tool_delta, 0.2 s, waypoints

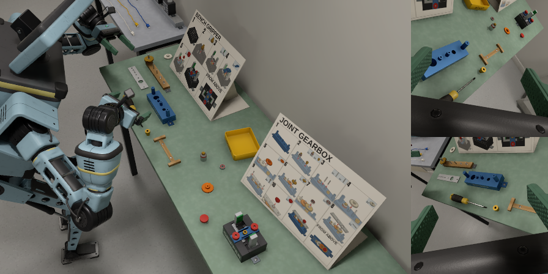R -237 870 941, 26 50 83, 84 31 -44, 110. L -329 926 1326, 72 44 -54, -38 -41 -83, 110. Base. Camera 1184, 0 74 68, 100 0 0

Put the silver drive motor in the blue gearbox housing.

R507505525499493506500 L500500500 B500500500
